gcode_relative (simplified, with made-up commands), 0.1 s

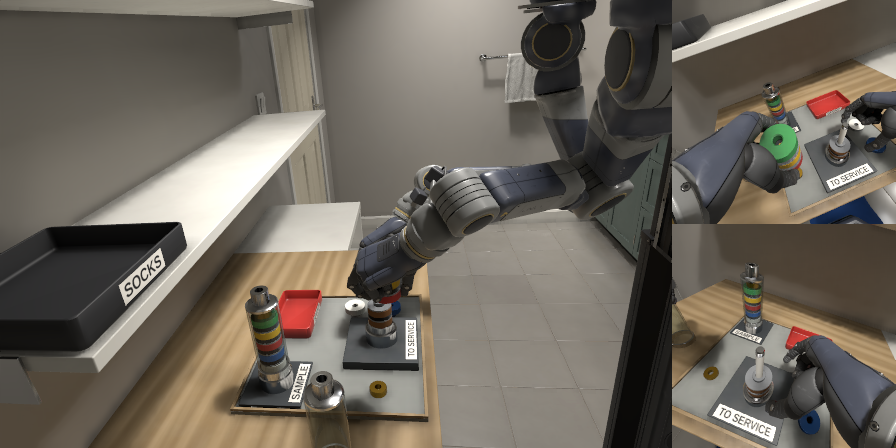R 424 -68 143, 0 42 -91, 100 0 0, 44, tips 15 7 125, 16 87 126, 6 44 74, -10 40 66, -21 39 60. L 399 103 232, 0 -38 -93, -100 0 0, 41, tips 15 -17 124, 24 -73 125, 6 -74 125, -10 -43 56, -22 -42 51. Base. Camera 346 735 632, 18 -90 -40, -98 -15 -10

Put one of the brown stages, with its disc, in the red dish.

T1 G91 G1 X0.5 Y6.6 Z-7.1
T2 G91 G1 X0.0 Y0.0 Z0.0 A0.0 B0.0 C0.0 S25.8
